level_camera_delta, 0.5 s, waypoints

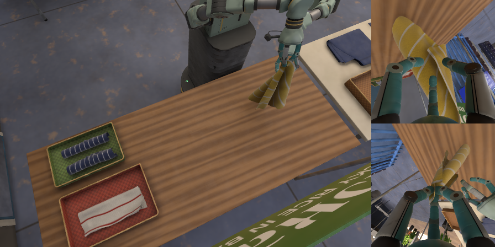R 433 752 585, 11 89 -44, 57 31 76, 0, tips 0 -6 148, 6 7 148, -5 7 148. L 513 933 657, -13 66 -74, 98 0 -17, 45, tips 0 30 147, 26 -15 146, -27 -15 146. Base. Camera 1203, 0 93 37, 100 -1 0

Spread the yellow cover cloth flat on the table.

R504500494501513494521t500521487i476484482m523483481 L494500494501487500499t500500500i500500500m500500500 B500500500
